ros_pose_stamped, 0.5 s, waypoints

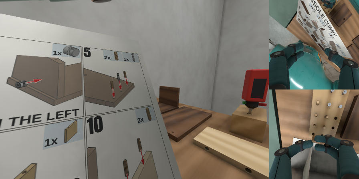R 452 175 78, 0 0 -100, 20 -98 0, 2, tips 0 -11 130, 12 9 131, -12 8 130. L 245 86 386, 2 1 -100, 65 -76 1, 54, tips 0 36 145, 12 -35 147, -12 -35 147. Base. Camera 173 -52 201, 82 -56 -14, -57 -83 0
right_pose: {position: {x: 0.4517, y: 0.1745, z: 0.0782}, orientation: {x: 0.995, y: 0.103, z: 0.002, w: 0.002}}
right_gripper: {position: 0.0020}
right_thumb: {thumb_x: 0.0000, thumb_y: -0.0106, thumb_z: 0.1297}
right_index: {index_x: 0.0115, index_y: 0.0089, index_z: 0.1310}
right_middle: {middle_x: -0.0115, middle_y: 0.0081, middle_z: 0.1303}
left_pose: {position: {x: 0.2448, y: 0.0861, z: 0.3862}, orientation: {x: 0.939, y: 0.344, z: 0.011, w: 0.001}}
left_gripper: {position: 0.0537}
left_thumb: {thumb_x: 0.0000, thumb_y: 0.0359, thumb_z: 0.1453}
left_index: {index_x: 0.0115, index_y: -0.0353, index_z: 0.1468}
left_middle: {middle_x: -0.0115, middle_y: -0.0346, middle_z: 0.1466}
base: {forward: 0.0000, left: 0.0000, turn_left: 0.000}

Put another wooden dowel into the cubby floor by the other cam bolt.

right_pose: {position: {x: 0.5103, y: 0.1165, z: 0.1621}, orientation: {x: 0.933, y: 0.361, z: -0.001, w: 0.004}}
right_gripper: {position: 0.0014}
right_thumb: {thumb_x: 0.0000, thumb_y: -0.0099, thumb_z: 0.1297}
right_index: {index_x: 0.0115, index_y: 0.0072, index_z: 0.1301}
right_middle: {middle_x: -0.0115, middle_y: 0.0081, middle_z: 0.1306}
left_pose: {position: {x: 0.2449, y: 0.0860, z: 0.3860}, orientation: {x: 0.939, y: 0.344, z: 0.011, w: 0.001}}
left_gripper: {position: 0.0542}
left_thumb: {thumb_x: 0.0000, thumb_y: 0.0361, thumb_z: 0.1453}
left_index: {index_x: 0.0115, index_y: -0.0356, index_z: 0.1469}
left_middle: {middle_x: -0.0115, middle_y: -0.0357, middle_z: 0.1466}
base: {forward: 0.0000, left: -0.0001, turn_left: 0.000}
